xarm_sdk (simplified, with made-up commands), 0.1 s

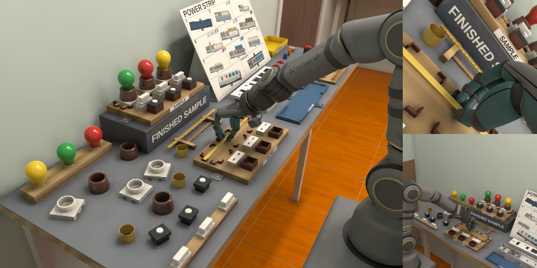R 474 -97 31, 9 -5 -99, 100 0 9, 7, tips 12 30 104, 21 49 105, 6 49 105. Base. Camera 92 645 578, 44 -71 -54, -85 -52 0
arm.set_servo_cartesian([474.3, -96.6, 31.3, 174.8, 3.0, 89.5])
arm.set_gripper_position(74)
arm.move_thumb(12.4, 29.6, 104.1)
arm.move_index(20.6, 49.5, 105.1)
arm.move_middle(5.6, 49.1, 105.3)
base.move(0.0, 0.0, 0.0)

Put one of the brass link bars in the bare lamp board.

arm.set_servo_cartesian([474.2, -96.6, 31.2, 174.8, 3.0, 89.5])
arm.set_gripper_position(132)
arm.move_thumb(12.4, 26.1, 104.2)
arm.move_index(20.6, 50.7, 105.2)
arm.move_middle(5.6, 51.2, 105.2)
base.move(0.1, 0.0, 0.0)
